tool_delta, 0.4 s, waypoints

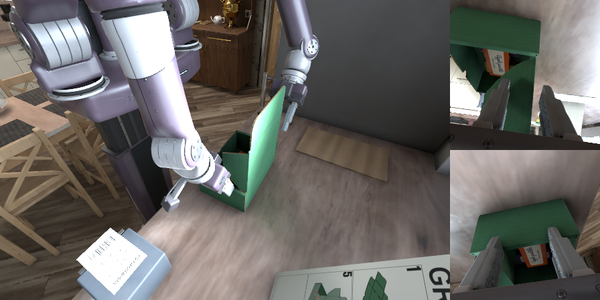R -26 413 337, 24 89 39, -85 -1 53, 60. L 147 349 506, -32 78 -53, 85 -1 -53, 40. Base. Camera 497, -1 66 75, 100 2 0

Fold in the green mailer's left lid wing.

R502500507501501500500 L484509517500495500471 B500500500
